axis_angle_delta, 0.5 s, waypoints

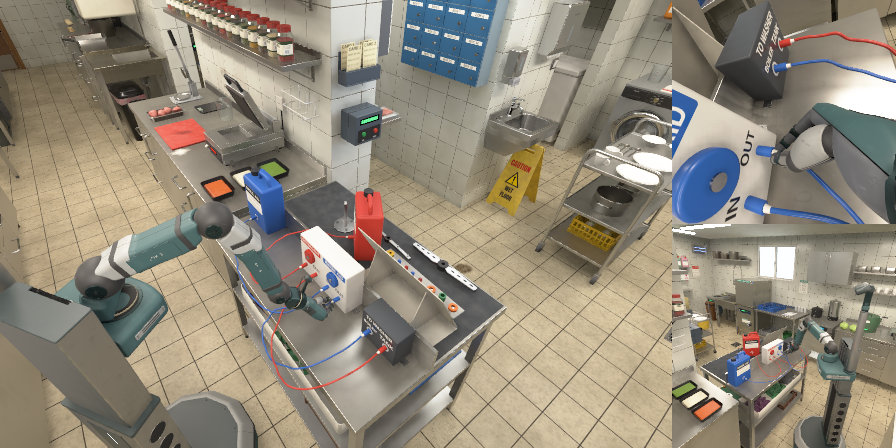R 446 -501 64, 86 -20 -47, -47 -69 -55, 0, tips 15 39 125, 16 56 127, 7 45 63. Base. Camera -339 -802 1138, 72 26 -64, 34 -94 1

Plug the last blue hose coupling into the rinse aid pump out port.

position: 1.3 -0.8 0.2; rotation: -0.27 -0.95 -0.14 0.5; thumb: 0.3 2.7 -1.2; index: 0.6 -3.0 -1.4; middle: 0.0 -0.1 0.0
base: 0.0 0.0 0.0
